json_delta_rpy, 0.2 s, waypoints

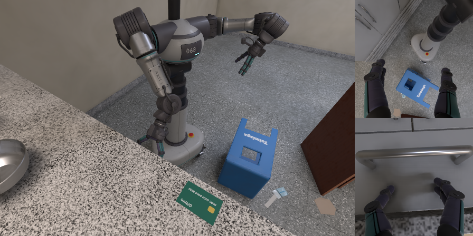R 398 -385 100, 33 -69 -65, 90 43 -1, 61, tips 0 -36 96, 8 36 97, -8 37 97. L 300 101 205, -29 -37 -88, -79 62 0, 83, tips 0 50 96, 8 -49 97, -8 -49 97. Camera 677 -477 545, -57 42 -71, 58 82 1

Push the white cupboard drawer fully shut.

{"right": {"position": {"x": -7.9, "y": 18.3, "z": 5.2}, "rotation": {"roll": 0.0, "pitch": -0.2, "yaw": -0.6}, "grip": 0.77, "thumb": {"thumb_x": 0.0, "thumb_y": -2.5, "thumb_z": 0.0}, "index": {"index_x": 0.0, "index_y": 2.5, "index_z": 0.0}, "middle": {"middle_x": 0.0, "middle_y": 0.5, "middle_z": 0.4}}, "left": {"position": {"x": -0.1, "y": -0.6, "z": 0.4}, "thumb": {"thumb_x": 0.0, "thumb_y": -0.1, "thumb_z": 0.0}, "index": {"index_x": 0.0, "index_y": -0.3, "index_z": -0.1}, "middle": {"middle_x": 0.0, "middle_y": 0.1, "middle_z": 0.1}}}
